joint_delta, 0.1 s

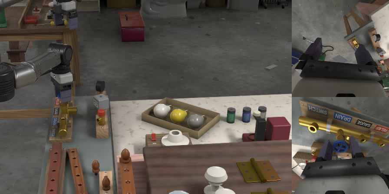R joints 87 57 -91 120 -93 88 -142, 443 -252 125, 0 0 -100, -43 90 0, 49. L joints 101 41 -81 114 105 -99 118, 445 150 283, 0 -2 -100, 67 -74 2, 94. Torso joints 266. Base. Camera 588 -1935 927, 9 90 -44, 100 -10 0

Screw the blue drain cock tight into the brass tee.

R502497491498497498402479 L497501498502497502500500 T503
